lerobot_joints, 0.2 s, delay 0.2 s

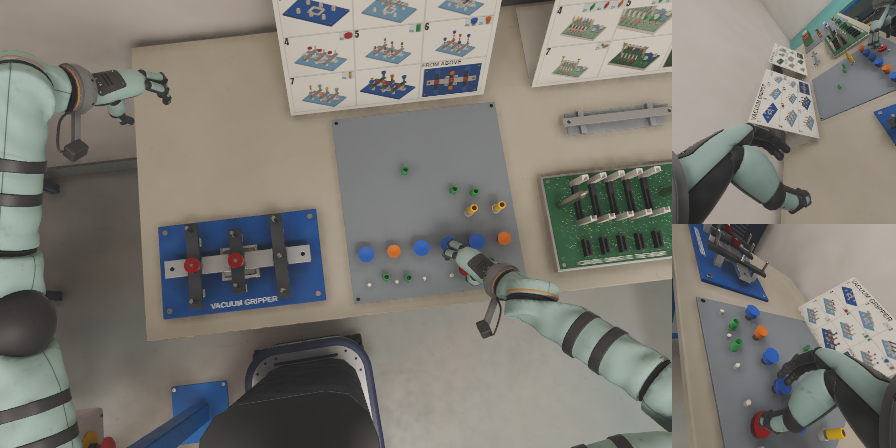R joints 37 104 -70 126 64 -18 33, 355 -370 60, -1 0 -100, 89 46 -1, 44, tips 12 11 105, 20 68 105, 5 68 105. L joints 91 31 -43 35 118 -95 -12, 661 122 296, 0 0 -100, -49 87 0, 50, tips 13 -8 105, 20 -71 106, 5 -71 106. Torso joints 298. Base. Camera 308 -125 1042, 17 -2 -99, -15 -99 0
{"right_j1.pos": 37.3, "right_j2.pos": 104.3, "right_j3.pos": -70.3, "right_j4.pos": 125.6, "right_j5.pos": 63.6, "right_j6.pos": -18.2, "right_j7.pos": 32.7, "right_grip.pos": 55, "right_thumb_x.pos": 12.3, "right_thumb_y.pos": 11.0, "right_thumb_z.pos": 104.7, "right_index_x.pos": 20.3, "right_index_y.pos": 67.5, "right_index_z.pos": 104.9, "right_middle_x.pos": 5.2, "right_middle_y.pos": 67.5, "right_middle_z.pos": 105.0, "left_j1.pos": 91.2, "left_j2.pos": 31.0, "left_j3.pos": -42.8, "left_j4.pos": 35.0, "left_j5.pos": 118.2, "left_j6.pos": -94.8, "left_j7.pos": -12.2, "left_grip.pos": 62, "left_thumb_x.pos": 12.6, "left_thumb_y.pos": -8.1, "left_thumb_z.pos": 104.6, "left_index_x.pos": 20.3, "left_index_y.pos": -70.6, "left_index_z.pos": 105.5, "left_middle_x.pos": 5.4, "left_middle_y.pos": -70.7, "left_middle_z.pos": 105.6, "t1.pos": 298.0, "forward.pos": 0.0, "left.pos": 0.0, "turn_left.pos": 0.0}

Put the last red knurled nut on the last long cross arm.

{"right_j1.pos": 38.7, "right_j2.pos": 104.4, "right_j3.pos": -76.1, "right_j4.pos": 120.0, "right_j5.pos": 81.8, "right_j6.pos": -10.8, "right_j7.pos": 5.9, "right_grip.pos": 55, "right_thumb_x.pos": 12.4, "right_thumb_y.pos": 10.4, "right_thumb_z.pos": 104.5, "right_index_x.pos": 20.2, "right_index_y.pos": 67.5, "right_index_z.pos": 104.8, "right_middle_x.pos": 5.2, "right_middle_y.pos": 68.4, "right_middle_z.pos": 104.9, "left_j1.pos": 91.2, "left_j2.pos": 31.1, "left_j3.pos": -42.8, "left_j4.pos": 35.1, "left_j5.pos": 118.2, "left_j6.pos": -94.8, "left_j7.pos": -12.2, "left_grip.pos": 62, "left_thumb_x.pos": 12.7, "left_thumb_y.pos": -7.8, "left_thumb_z.pos": 104.6, "left_index_x.pos": 20.3, "left_index_y.pos": -71.2, "left_index_z.pos": 105.5, "left_middle_x.pos": 5.4, "left_middle_y.pos": -71.2, "left_middle_z.pos": 105.7, "t1.pos": 298.0, "forward.pos": 0.0, "left.pos": 0.0, "turn_left.pos": 0.0}
